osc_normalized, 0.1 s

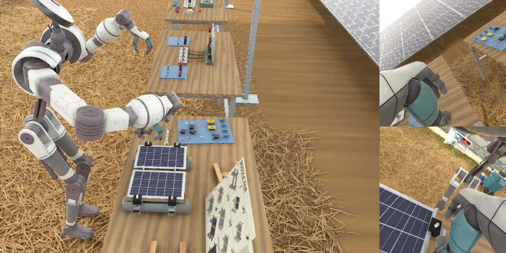R 581 -252 127, 1 0 -100, -99 12 -1, 28, tips 24 25 133, 25 92 135, 9 55 93. L 444 524 290, 0 1 -100, -100 0 0, 40, tips 21 -28 153, 33 -89 155, 9 -88 155. Base. Camera 807 -1739 1232, -1 83 -56, 100 3 2

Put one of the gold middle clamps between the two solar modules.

[0.081, 0.069, 0.053, -0.003, -0.002, -0.221, 0.52, 0.000, 0.000, 0.000, 0.000, 0.000, 0.000, 0.000, 0.000, 0.000, 0.000, 0.000, 0.000, 0.000, 0.000, 0.000, 0.33, 0.000, 0.000, 0.000, 0.000, 0.000, 0.000, 0.000, 0.000, 0.000, 0.000, 0.000, 0.000]
